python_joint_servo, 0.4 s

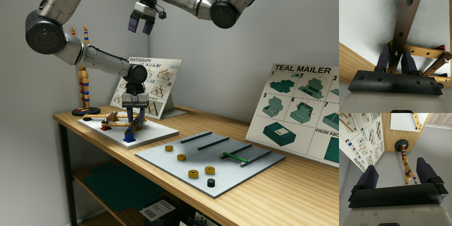R joints 54 -17 -57 73 39 -90 10, 494 237 396, 15 35 -93, -85 53 6, 94. L joints 9 45 -62 103 30 -69 50, 281 245 57, 0 0 -100, 11 99 0, 33. Torso joints 543. Camera -702 146 336, 97 -3 -25, -3 -100 -1
right.servo_j([0.934, -0.289, -1.002, 1.269, 0.682, -1.577, 0.181])
right.gripper.move(0.094)
left.servo_j([0.165, 0.783, -1.076, 1.806, 0.532, -1.203, 0.865])
left.gripper.move(0.033)
torso.move(0.543)

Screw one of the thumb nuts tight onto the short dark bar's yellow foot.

left.servo_j([0.161, 0.799, -1.071, 1.852, 0.532, -1.230, 0.880])
